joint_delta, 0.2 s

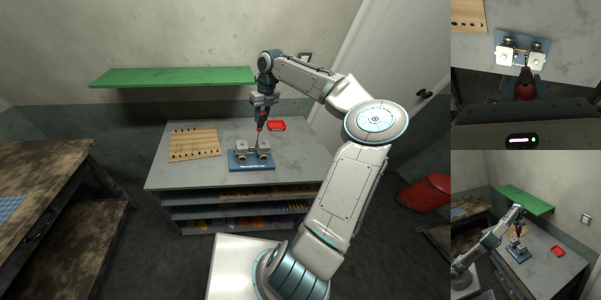R joints 33 47 82 76 -46 97 -164, 585 79 289, -5 -3 -100, 44 -90 0, 31. Torso joints 509. Camera 4 161 672, 69 9 -72, 13 -99 0

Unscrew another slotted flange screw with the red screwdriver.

R492482469482532499616491
